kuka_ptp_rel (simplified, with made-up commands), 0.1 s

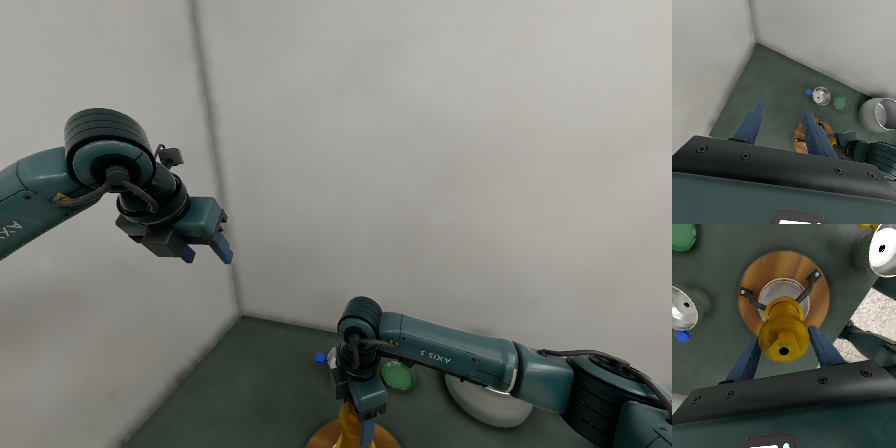R joints 70 20 -79 94 -108 95 142, 447 -42 195, 0 0 -100, -95 -31 0, 66. L joints 93 47 -58 112 -107 103 55, 499 204 494, 59 -3 -81, -5 -100 0, 53. Torso joints 488. Base. Camera 123 0 678, 94 -1 -33, -1 -100 0

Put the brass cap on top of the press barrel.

R: GRIP(75.7)
